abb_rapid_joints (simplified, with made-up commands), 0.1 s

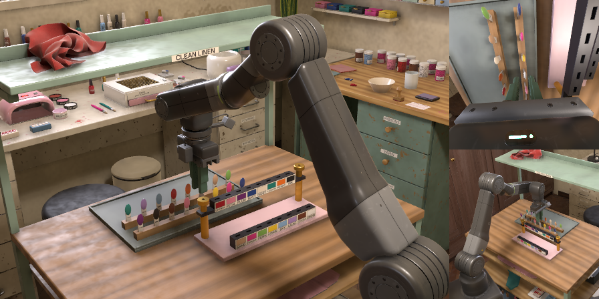R joints -25 43 68 0 69 98, 611 189 89, 1 0 -100, -96 -29 -1, 19. Torso joints 406. Base. Camera -573 523 706, 87 -29 -39, -33 -94 -3
MoveAbsJ [-25.3,42.9,67.5,-0.1,69.2,98.4], v10, fine, tool0;
g_MoveTo 19.2;
Set_torso [405.8];
Set_base [0.0,0.0,0.0];

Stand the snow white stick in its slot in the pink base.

MoveAbsJ [-25.3,43.2,68.1,-0.1,68.3,98.4], v30, fine, tool0;
Set_base [-0.1,0.0,0.0];
